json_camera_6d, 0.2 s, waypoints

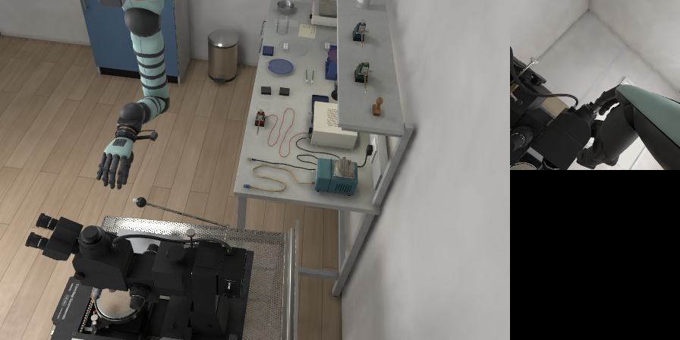R -405 37 1359, -14 99 9, 3 9 -100, 73, tips 15 3 124, 24 91 125, 5 91 125, -15 91 122, -37 91 108. Base. Camera 1548, 6 -66 -75
{"arm": {"position": [-0.405, 0.037, 1.359], "rotation": [0.989, 0.140, 0.039, 0.026, 0.092, -0.995], "gripper": 0.073, "thumb": [0.015, 0.003, 0.124], "index": [0.024, 0.091, 0.125], "middle": [0.005, 0.091, 0.125], "ring": [-0.015, 0.091, 0.122], "little": [-0.037, 0.091, 0.108]}, "base": [0.000, 0.000, 0.000]}

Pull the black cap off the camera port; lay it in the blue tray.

{"arm": {"position": [-0.390, 0.065, 1.317], "rotation": [0.995, 0.093, 0.031, 0.014, 0.181, -0.983], "gripper": 0.073, "thumb": [0.015, 0.002, 0.124], "index": [0.024, 0.090, 0.125], "middle": [0.005, 0.091, 0.125], "ring": [-0.015, 0.092, 0.122], "little": [-0.037, 0.091, 0.109]}, "base": [0.000, 0.000, 0.000]}
